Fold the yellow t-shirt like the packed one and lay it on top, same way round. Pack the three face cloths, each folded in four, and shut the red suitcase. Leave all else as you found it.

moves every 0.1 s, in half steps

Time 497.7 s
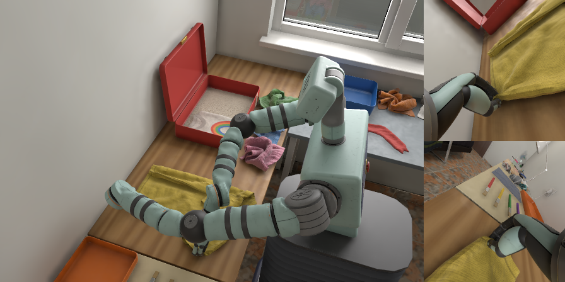C541 R504787440500600500447500415000t513537601i515549604m503548603e537725529 L440787485500600501505501400000t512463601i516452603m503453602e499730423

Rt504520490i502482493m501493498 L505498503t504481490m501505498
R503498503t503520490 Lt504480490i500517493m501506498
Rt503519491i501483493 Lt503481490
Rt503518492i503484494 Lt502483491i497515493m500506498
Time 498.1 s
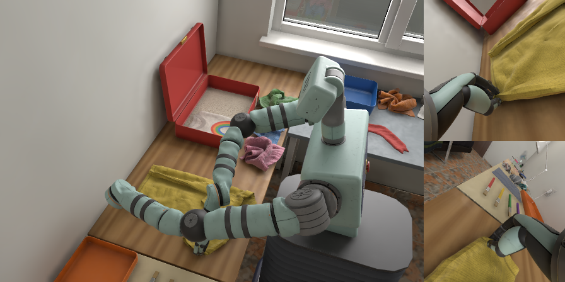C541 R505787441500600500447500415000t513536602i515548604m504547604e537725529 L440787486500600501505501400000t514462601i520453604m504454603e499730424

Rt503520490i502483492m500493497 Lt503481491i497516493
Rt502522488i498481491m500492497 Lt503480489i496516492m500507497
Rt503523488 Lt502480489i493514493
R502498501m500492496 Lt504480489i497517492m501508497
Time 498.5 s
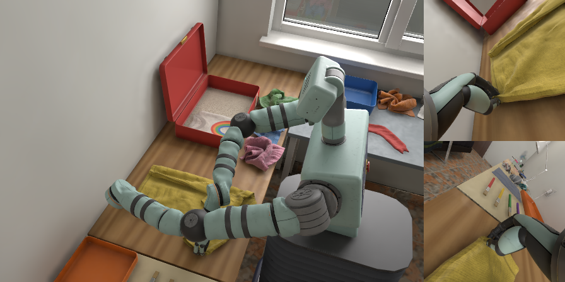C541 R505787441500600500447500415000t515537602i519547605m504546604e537725529 L440787486500600501505501400000t512460601i519454604m503454603e499730424

Rt502523487i498480490m500492496
Rt502523487
hold
Lt506480489i500518491
hold
Lm500508496
hold
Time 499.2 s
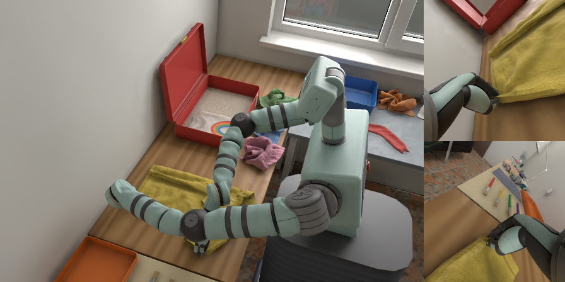C541 R505787441500600500447500415000t514537602i517548605m504545604e537725529 L440787486500600501505501400000t510460601i517454604m503454604e499730424

R502496501 L504498501
R504486505498498501500 L504494501498500501500
R504474507 L504488501t506479489
R505462511496500501500 L506480505496500501500i500519491
